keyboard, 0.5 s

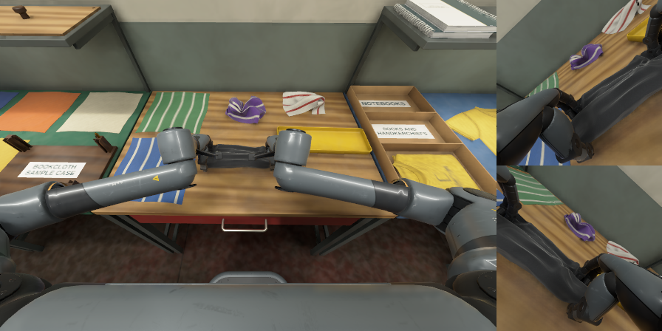R 79 509 377, -1 100 0, -1 0 100, 43, tips 17 19 123, 27 80 125, 6 79 124, -13 40 62. L -141 509 383, 0 100 1, -1 1 -100, 56, tips 17 -11 123, 27 -83 125, 6 -84 124, -13 -40 67. Base. Head 0 55. Camera 1305, 0 82 57, 100 0 0

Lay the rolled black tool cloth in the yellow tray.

R> z16 thumb -1 -12 0 index 0 4 0 middle 0 6 1 ring 0 0 5 L> w1 x21 thumb 0 -11 0 index 0 8 -1 middle 0 8 -1 ring 0 0 -5
